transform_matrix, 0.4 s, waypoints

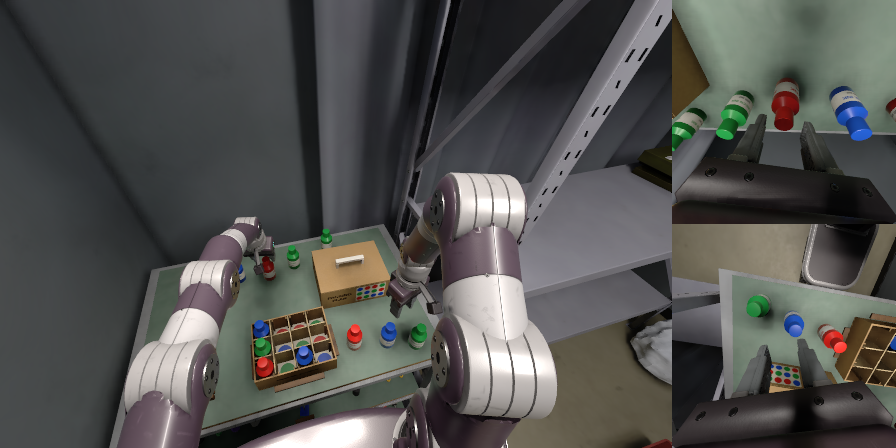R 366 -290 201, 0 0 -100, -36 93 0, 38. L 694 58 129, 34 -7 -94, 20 98 0, 48. Base. Camera 24 -22 882, 70 -18 -69, -25 -97 0
right matrix: -0.932 -0.362 0.002 0.366 -0.362 0.932 -0.004 -0.290 0.000 -0.004 -1.000 0.201; gripper: 0.038
left matrix: -0.922 0.195 0.336 0.694 0.182 0.981 -0.071 0.058 -0.343 -0.005 -0.939 0.129; gripper: 0.048
base: 0.000 0.000 0.000

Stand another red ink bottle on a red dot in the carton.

right matrix: -0.933 -0.361 0.002 0.366 -0.361 0.933 -0.004 -0.290 0.000 -0.005 -1.000 0.201
left matrix: -0.919 0.195 0.343 0.695 0.182 0.981 -0.073 0.058 -0.350 -0.005 -0.937 0.111
